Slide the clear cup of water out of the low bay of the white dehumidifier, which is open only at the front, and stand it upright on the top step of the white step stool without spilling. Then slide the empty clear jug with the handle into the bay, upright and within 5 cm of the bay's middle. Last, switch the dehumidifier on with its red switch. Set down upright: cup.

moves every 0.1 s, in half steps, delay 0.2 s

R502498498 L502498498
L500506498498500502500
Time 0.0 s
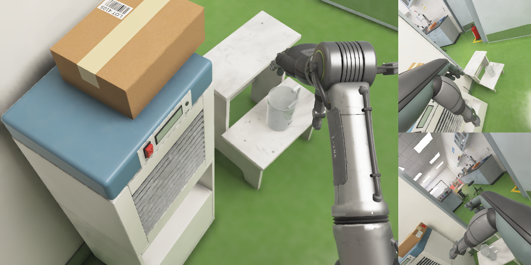C557 R667682493407519470469498595114t518487647i525624648m505625649r485625645l467623622e751750455 L551686390500600500519500402114t518513647i525376648m505376649r485375645l467377622e560668288

L496518497495502505500
L491542494490506510500
L483570493485510516500
L475596490480514521500
L470616487473516526500
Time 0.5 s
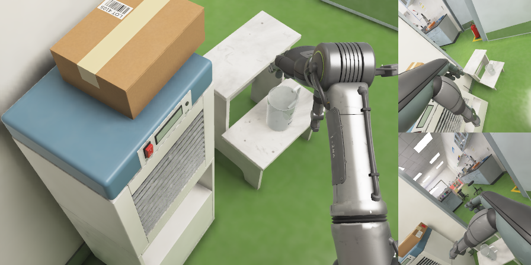C557 R667682493407519470469498595114t518487647i525624648m505625649r485625645l467623622e751750455 L550688390498600497518498402114t518513647i525376648m505376649r485375645l467377622e559669288

L464626484470516529500
L460630483468516533500
L456632486469516535500
L453630490471516536500
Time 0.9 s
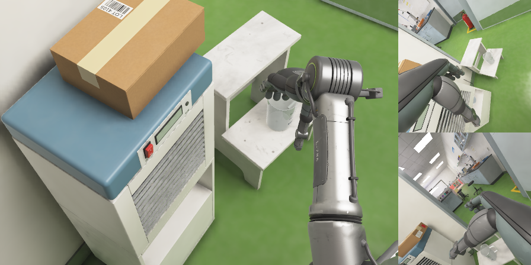C557 R667682493407519470469498595114t518487647i525624648m505625649r485625645l467623622e751750455 L545706388485598485511487402114t518513647i525376648m505376649r485375645l467377622e551675290

L450630497475516536500
L450630505481516537500
L452630516487516536500
L457630527496516536500
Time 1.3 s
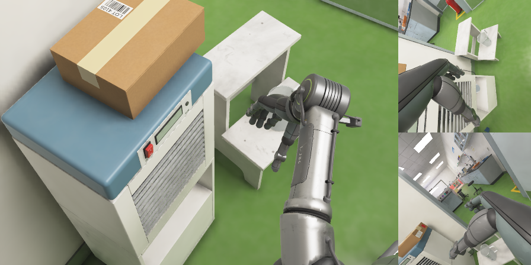C557 R667682493407519470469498595114t518487647i525624648m505625649r485625645l467623622e751750455 L536727386464589472507472404114t518513647i525376648m505376649r485375645l467377622e539684294

L463628536505516531500
L472628544512518526500
L481622547517520521500
L491616549520522516500e450596528
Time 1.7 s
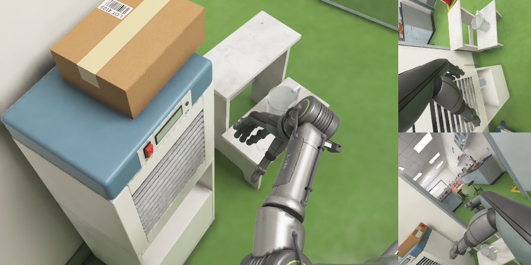C557 R667682493407519470469498595114t518487647i525624648m505625649r485625645l467623622e751750455 L527748390445579471505469405114t518513647i525376648m505376649r485375645l467377622e528697301

L500606547522522512500e458590519
L507592540521520506500e470570511
L511578532520518503500e485532503
L510568526518516501500e500502500
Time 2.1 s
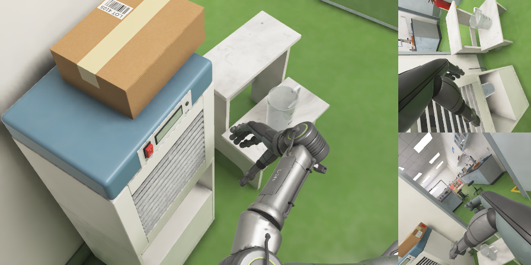C557 R667682493407519470469498595114t518487647i525624648m505625649r485625645l467623622e751750455 L524768399435574485497478402114t518513647i525376648m505375649r485375645l467377622e519713306

L510566522518516501500e500498500
L511568518516518499500e496514499
L512570514516518499500e481554491
L512576510518520499500e475592483
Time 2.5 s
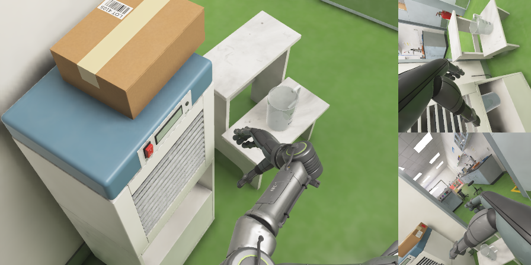C557 R667682493407519470469498595114t518487647i525624648m505625649r485625645l467623622e751750455 L525780404433574499488488401114t518513647i525376648m505375649r485375645l467377622e518716306

L511588506520522502500e471620468
L506598499520524503500e477634457
L500604488519524507500
L490604476518522513500
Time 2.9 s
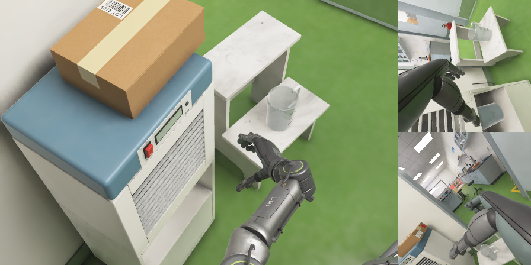C557 R667682493407519470469498595114t518487647i525624648m505625649r485625645l467623622e751750455 L527793408433573514477498403114t518513647i525376648m505375649r485375645l467377622e515727304

L478602466517520519500
L461600458516516525500
L443600453515512531500
L425598454514508535500
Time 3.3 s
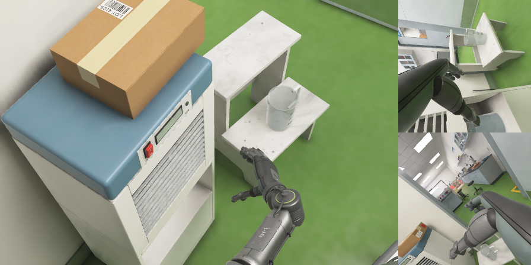C557 R667682493407519470469498595114t518487647i525624648m505625649r485625645l467623622e751750455 L526810406432567530465506407114t518513647i525376648m505375649r485375645l467377622e513749294

L410596460511504539500
L402590468509500538500
L400584480508498538500
L406572491506496534500
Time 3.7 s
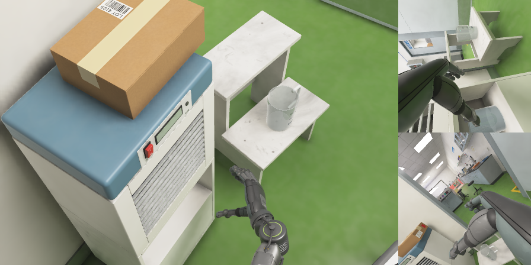C557 R667682493407519470469498595114t518487647i525624648m505625649r485625645l467623622e751750455 L515826400423551539458507409114t518513647i525376648m505375649r485375645l467377622e520773278

L416558503505496529500
L432544508504496523500
L452530510503496517500
L471520505502496511500
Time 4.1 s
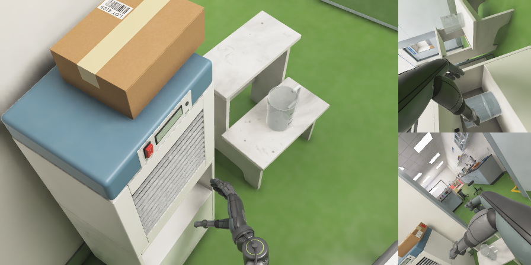C557 R667682493407519470469498595114t518487647i525624648m505625649r485625645l467623622e751750455 L498838398414533540459502409114t518513647i525376648m505375649r485375645l467377622e529794272

L485510503
hold
hold
hold
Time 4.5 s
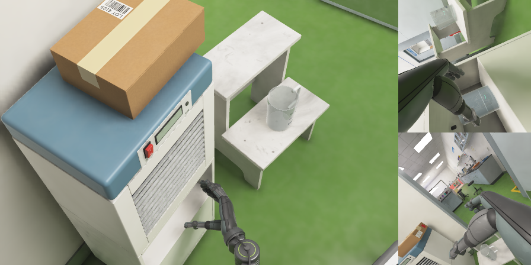C557 R667682493407519470469498595114t518487647i525624648m505625649r485625645l467623622e751750455 L492842399411526538460500408114t518513647i525376648m505375649r485375645l467377622e533802273

hold
hold
L500494498
L500492498
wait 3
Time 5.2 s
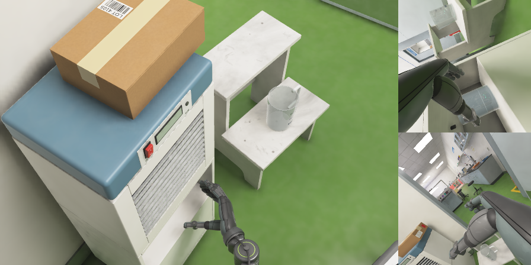C557 R667682493407519470469498595114t518487647i525624648m505625649r485625645l467623622e751750455 L491842399411526538461500408114t518513647i525376648m505375649r485375645l467377622e533802273

L491496505
L476498510
L449498522
L423502531
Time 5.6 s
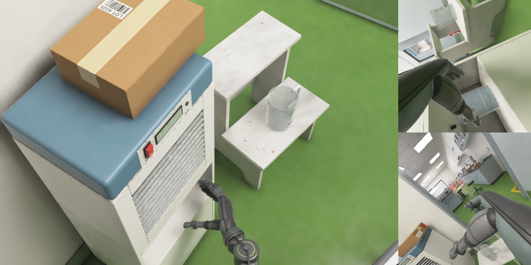C557 R667682493407519470469498595114t518487647i525624648m505625649r485625645l467623622e751750455 L491842399411526538461500408114t518513647i525376648m505375649r485375645l467377622e532802273

L406500538
L397500541
L406498538
L419496532
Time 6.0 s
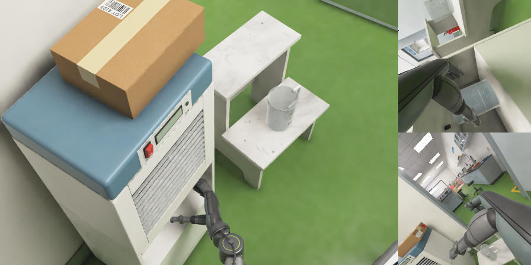C557 R667682493407519470469498595114t518487647i525624648m505625649r485625645l467623622e751750455 L479843404411526538461500408114t518513647i525376648m505375649r485375645l467377622e530802279

L439496526
L452496520
L463496516
L472496511
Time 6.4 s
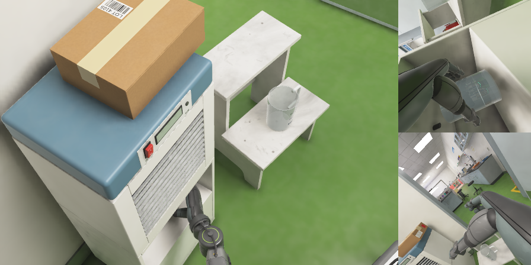C557 R667682493407519470469498595114t518487647i525624648m505625649r485625645l467623622e751750455 L465843410411526538461500408114t518513647i525376648m505375649r485375645l467377622e527803288

hold
hold
L498496500
hold
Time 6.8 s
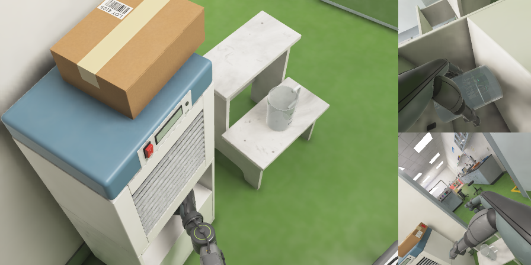C557 R667682493407519470469498595114t518487647i525624648m505625649r485625645l467623622e751750455 L461843412411526538461500408114t518513647i525376648m505375649r485375645l467377622e526803291

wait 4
L501498496
hold
hold
hold
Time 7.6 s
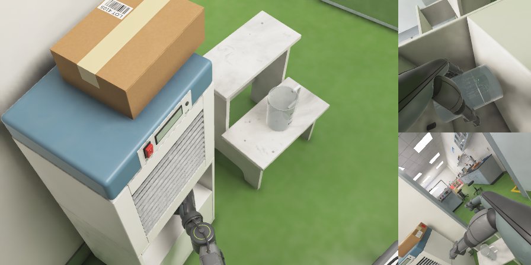C557 R667682493407519470469498595114t518487647i525624648m505625649r485625645l467623622e751750455 L461843412411526538461500408114t518513647i525376648m505375649r485375645l467377622e526803292

Lt500499500i500502500m500502500r500502500l500501501
Lt500495501i500505501m500505500r500505500l500504502
Lt500492501i500507501m500508500r500508500l500506503
Lt500493500i500509500m500510500r500510500l500507503
Lt500495500i500504500m500505500r500505500l500498499
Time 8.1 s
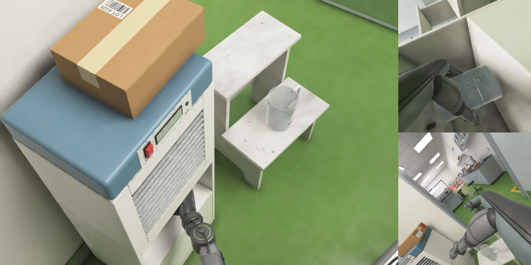C557 R667682493407519470469498595114t518487647i525624648m505625649r485625645l467623622e751750455 L461843412411526538461500408114t518510647i525379649m505378649r485377645l467379623e526803292

Lt500495500i500503500m500505500r500505500l500494497
Lt500492501i500503500m500502500r500506500l500506503
Lt500478501i500511501m500506500r500503500l500498499
Lt501463500i500518501m500510500r500505501l500499500
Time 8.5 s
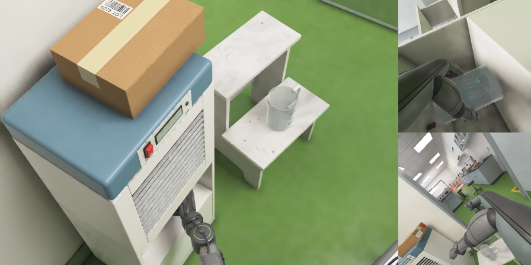C557 R667682493407519470469498595114t518487647i525624648m505625649r485625645l467623622e751750455 L461843412411526538461500408100t518503648i525386649m505386649r485386645l467380624e526803292

Lt501459498i499520501m500511500r500506501l500502501
L502496500i499521501m500513500l500501501
L504488499t501462498r500506500
L509480495t501463499i500520501m500512500l500502501
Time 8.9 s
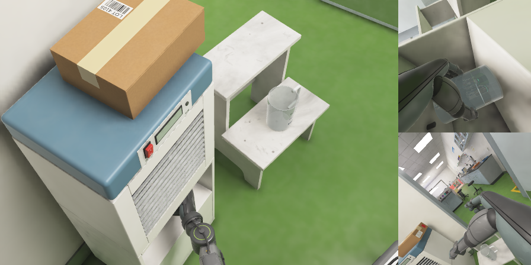C557 R667682493407519470469498595114t518487647i525624648m505625649r485625645l467623622e751750455 L461843412411526538461500408096t518500648i525388649m505386649r485386645l467381625e526803291

L526476490
L546476482t498463498
L568482471t498461498i499521501r501506501
L588486463t497460497m501512499
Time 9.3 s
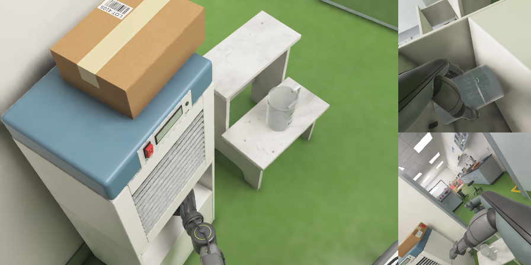C557 R667682493407519470469498595114t518487647i525624648m505625649r485625645l467623622e751750455 L462841411411526538461500408096t521501648i525388649m504387649r485387645l467383626e526802290

L606492454
L621494448t497462498r500505500
L631496446
L637496449500502500500t496464498i500520501l501501500
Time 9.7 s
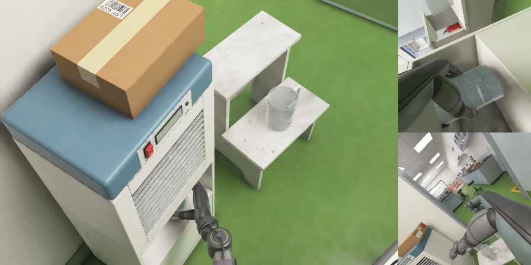C557 R667682493407519470469498595114t518487647i525624648m505625649r485625645l467623622e752750455 L474839406411526538461500408095t521500648i525387649m505387649r485387645l467383626e527798282

L640488464500506502500
L641480482500510502500
L634462512500512502500t494464498i499519501m500510500r501505500l500502501
L624448536500514500500
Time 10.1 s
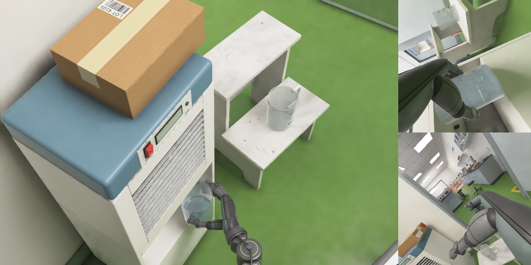C557 R667682493407519470469498595114t518487647i525624648m505625649r485625645l467623622e751750455 L496839398412526539460500408096t521501648i525388649m505387649r485388645l467384626e532800272

L607432564500516500500t494465499i499518501l500501500
L589422581500518500500
L570414596500518500500
L559412602500518500500
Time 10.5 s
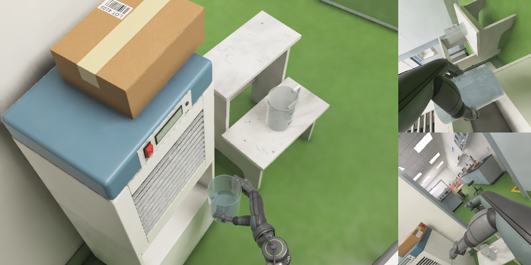C557 R667682493407519470469498595114t518487647i525624648m505625649r485625645l467623622e751750455 L517833402414526545454500411096t520501648i525388649m505387649r485388645l467385626e537808272

L548410608500518500500t494461498i500518501r501505500
L539410611502518500500
L533408613502518500500
L527408612502516498500
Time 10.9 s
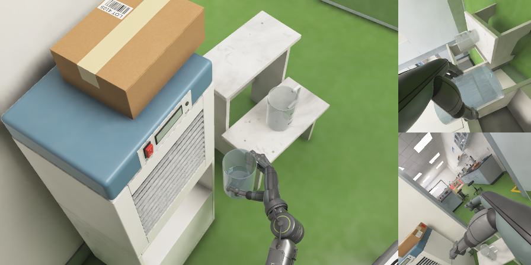C557 R667682493407519470469498595114t518487647i525624648m505625649r485625645l467623622e751750455 L527820418419526553445499416096t520502648i525389650m505388649r485388645l467385626e533813288

L524408614500516498500
L521408613500516500500
L518410615500516500500
L516410617502518500500
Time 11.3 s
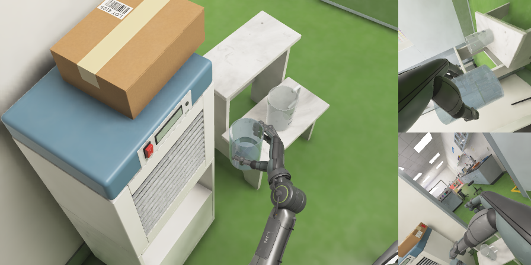C557 R667682493407519470469498595114t518487647i525624648m505625649r485625645l467623622e751750455 L532806437424526560438500421096t520502648i525389650m505388649r486388645l468385626e530815310

L516414619502518500500
L513416620502518500500t493461498m501510500
L511422624502516500500
L506430627500516500500
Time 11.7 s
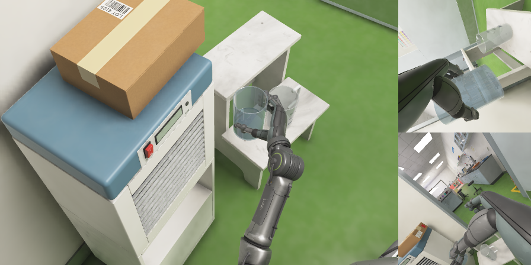C557 R667682493407519470469498595114t518487647i525624648m505625649r485625645l467623622e751750455 L535792457430526566431499427096t520502648i525389650m505388649r486388645l468385626e530813333

L503442633500516498500
L500454636502516498500
L498468640502516500500
L497480642502514500500
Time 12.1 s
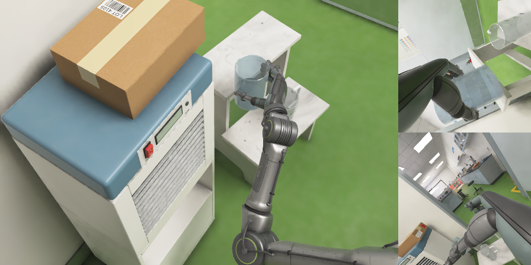C557 R667682493407519470469498595114t518487647i525624648m505625649r485625645l467623622e751750455 L536781478436526572425499434096t520502648i525389650m505388650r486388645l468385626e534810356

L495492641502512500500t492460497r500506501l499499500
L498500638502512500500
L498508628502510500500
L500512616500508500500t496461498r501505500l499499499
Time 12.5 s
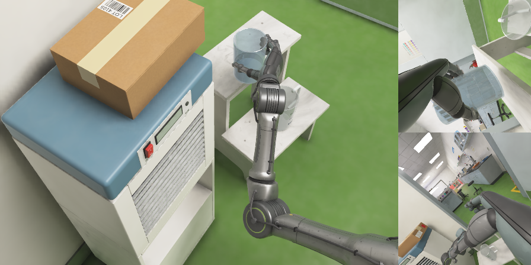C557 R667682493407519470469498595114t518487647i525624648m505625649r485625645l467623622e751750455 L536777502442526577420500440096t519502648i525389650m505388650r486388645l468385626e543806377

L501512596500506500500
L503510576t497462498
L503508553
L502506535
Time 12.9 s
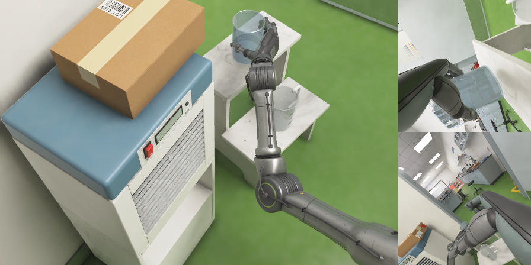C557 R667682493407519470469498595114t518487647i525624648m505625649r485625645l467623622e751750455 L536779522446526580417500444096t517502648i526389650m505388650r486387645l467383625e552799392

L501502518t497463498i499517500m500509499l499500500
hold
L500498500
Lt498465499i500516501l499499500
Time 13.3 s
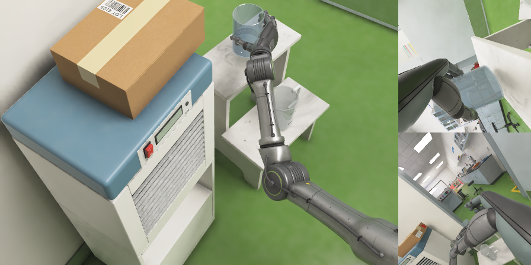C557 R667682493407519470469498595114t518487647i525624648m505625649r485625645l467623622e751749455 L536781530447526581416500445096t517502648i525389650m505388650r486387645l467383626e556796398

Lt498468500i500515501m500508500
Lt498470500i500514501r500505501l499498499
L500500498t498471500i499513501l499496498
L500510498r500504501l500499500
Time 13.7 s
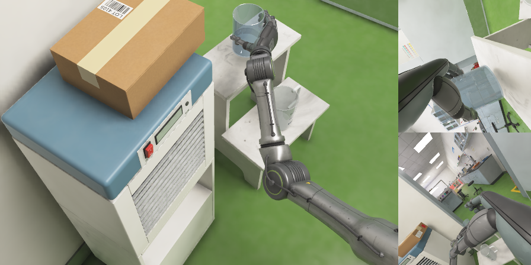C557 R667682493407519470469498595114t518487647i525624648m505625649r485625645l467623622e751749455 L536781530447526581416500445096t517501648i526389649m505387649r486387645l467382625e557796398

L500522498l501500500
L502528498
L502526498
L502520498t499472500i499514501r500504500
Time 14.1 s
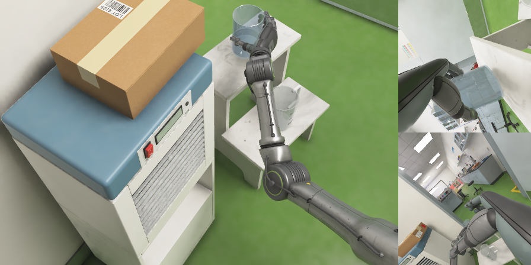C557 R667682493407519470469498595114t518487647i525624648m505625649r485625645l467623622e751749455 L536783530447526581417500445096t517501648i526388649m505387649r486386645l467380624e557797398

L502512498
L502506498
hold
hold
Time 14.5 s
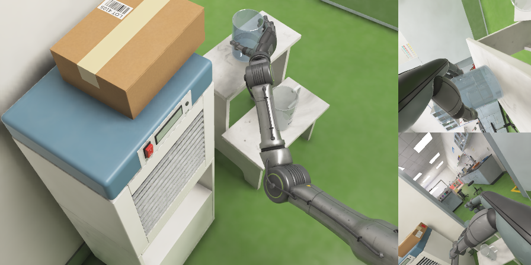C557 R667682493407519470469498595114t518487647i525624648m505625649r485625645l467623622e751749455 L536788530447526581417500445096t517501648i526388649m505387649r486386645l467380624e557799397

Lt500472500l500501501
hold
Lt495509500i500495500m500485499r500488498l497493496
Li501491498m500484498r499485497l497491495
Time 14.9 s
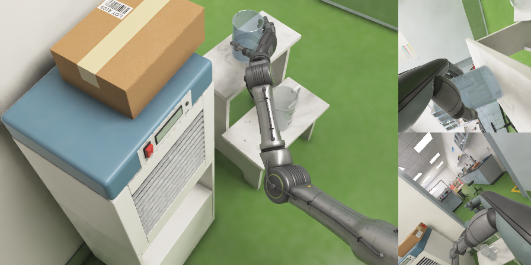C557 R667682493407519470469498595114t518487647i525624648m505625649r485625645l467623622e751749455 L536788530447526581417500445096t518501648i525388649m505387649r486386645l467381625e557799397

Lt494508499i501488498m501484498r499485496l497491495
L500498498t496516494i500492498m500489498r499490498l498494496
Lt498512496i500497500m500494500r500496500
Lt500506498i500497500m499497501r500498501
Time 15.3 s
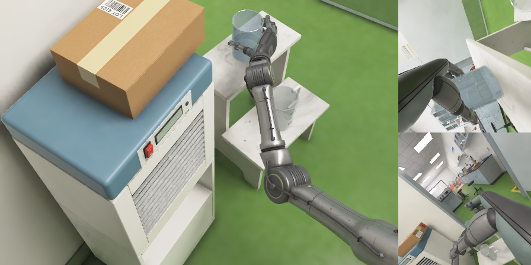C557 R667682493407519470469498595114t518487647i525624648m505625649r485625645l467623622e751750455 L536788530447526581416500445114t513510647i526379648m505371648r485372642l464372620e557799397

Lr500497500
Li500494498
Li500494498
Lt500499500
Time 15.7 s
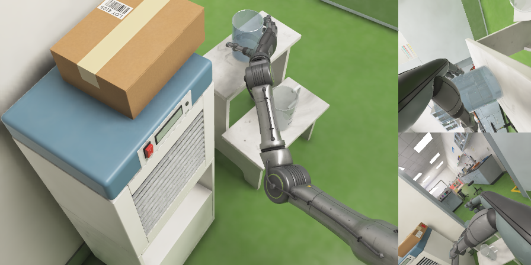C557 R667682493407519470469498595114t518487647i525624648m505625649r485625645l467623622e751750455 L536788530447526581416500445114t511520644i526373647m505365648r485366642l463370618e557799397

hold
hold
hold
L508498489t500499501
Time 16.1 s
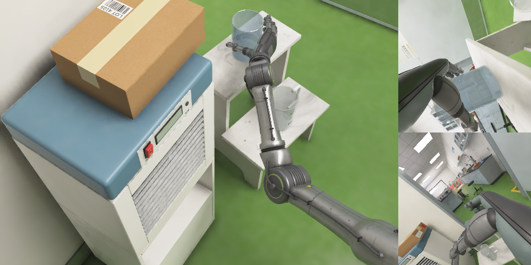C557 R667682493407519470469498595114t518487647i525624648m505625649r485625645l467623622e751750455 L536788530447526581417500445114t511518644i526369646m505365648r484364641l463370618e557799397

L516498476
L530498455t501500500
L544498433t500501500
L560500411502502500500
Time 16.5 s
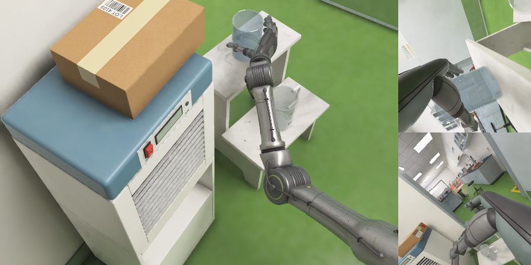C557 R667682493407519470469498595114t518487647i525624648m505625649r485625645l467623622e751750455 L537788529447526581417500445114t511518644i526369646m505365648r484364641l463370618e557800396

L569508395502506500500
L573528387502512500500
L571550387502518500500
L566570392502524500500
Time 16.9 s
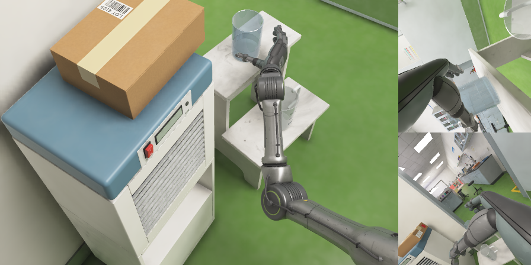C557 R667682493407519470469498595114t518487647i525624648m505625649r485625645l467623622e751750455 L545788516447525581416500446114t511519644i526369646m505365648r484364641l463370618e555810386

L563582397502528500500
L558592401500530500500
L554598404500528500500
L549604407500528498500
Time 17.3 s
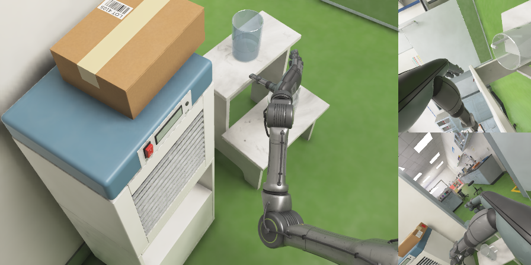C557 R667682493407519470469498595114t518487647i525624648m505625649r485625645l467623622e751750455 L557798499457524587410500455114t511519644i526369646m505365648r484364641l463370618e553823369

L544608410500526498500
L539612416500524500500
L532616420498522500500
L525616427498520500500
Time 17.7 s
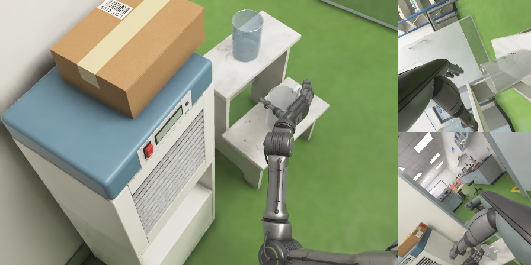C557 R667682493407519470469498595114t518487647i525624648m505625649r485625645l467623622e751750455 L565815484471524593405501470114t511519644i526369646m505365648r484364641l463370618e554833352

L520612434498518500500
L516598444498514500500
L512582455498510502500
L508560467498506502500
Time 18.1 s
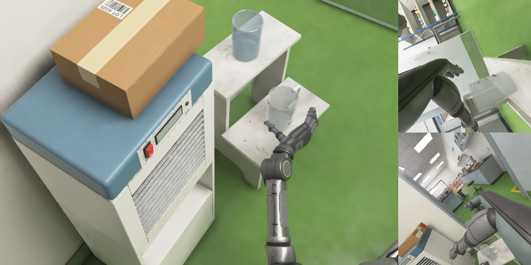C557 R667682493407519470469498595114t518487647i525624648m505625649r485625645l467623622e751750455 L571834471482525595402501481114t511519644i526369646m505365648r484364641l463370618e557840337

L506540477
L502520486498502500500
L501508494
hold
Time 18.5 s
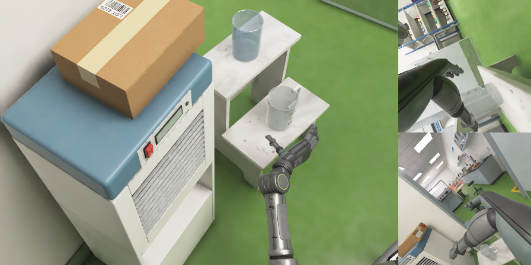C557 R667682493407519470469498595114t518487647i525624648m505625649r485625645l467623622e751750455 L572845465486525596401500485114t511519644i526369646m505365648r484364641l463370618e560843330

hold
hold
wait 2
L500500512
L497504526
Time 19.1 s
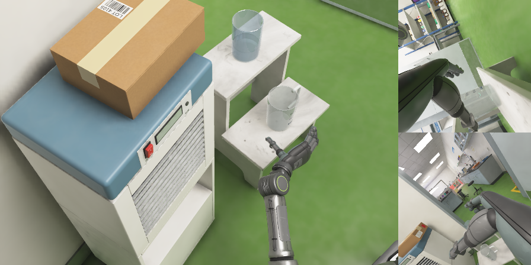C557 R667682493407519470469498595114t518487647i525624648m505625649r485625645l467623622e751750455 L572847464486526596401500486114t511519644i526369646m505365648r484364641l463370618e561844329

L496508556
L494512580
L492514602
L489512610
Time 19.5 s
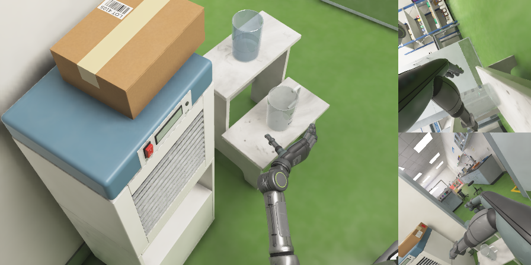C557 R667682493407519470469498595114t518487647i525624648m505625649r485625645l467623622e751750455 L572848470486526596401500486114t511519644i526369646m505365648r484364641l463370618e561844333

L488508601
L489504587
L492502568
L493498554
